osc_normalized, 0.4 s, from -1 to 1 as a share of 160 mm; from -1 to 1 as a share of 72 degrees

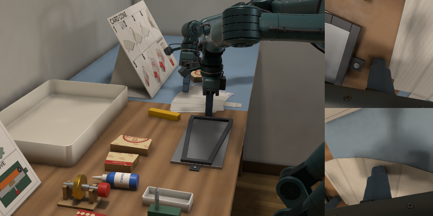R 555 -53 796, -2 42 -91, 6 -90 -42, 0. L 436 120 792, 1 0 -100, 24 -97 0, 0. Base. Camera 196 1376 1317, 27 -89 -37, -95 -30 1

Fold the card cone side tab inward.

[0.000, 0.000, 0.000, 0.000, 0.000, 0.000, 1.00, 0.017, -0.063, 0.025, 0.000, 0.000, 0.000, 1.00, 0.000, 0.000, 0.000]
